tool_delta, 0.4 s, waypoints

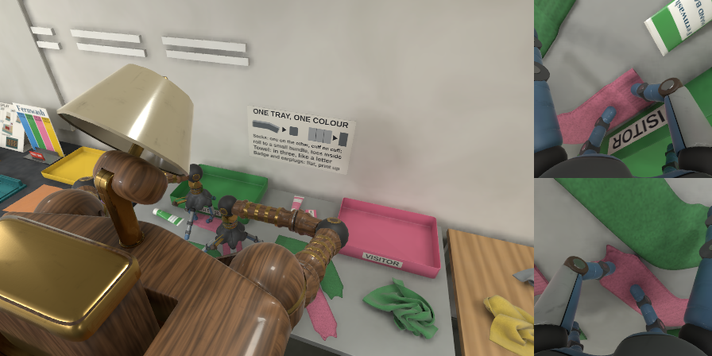R -155 1089 908, 0 100 0, -20 0 98, 44, tips 0 -31 179, 146 0 158, 0 32 179, -146 0 158. L -331 1088 1127, 0 100 0, -96 0 30, 44, tips 0 32 178, 146 0 157, 0 -32 179, -146 0 158. Base. Camera 1908, 0 60 80, 100 1 0

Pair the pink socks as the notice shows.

R499502503500500500495t500504501i500500500m500496501r500500500 L500499502500500500494t500495500i500500500m500504500r500500500 B500500500
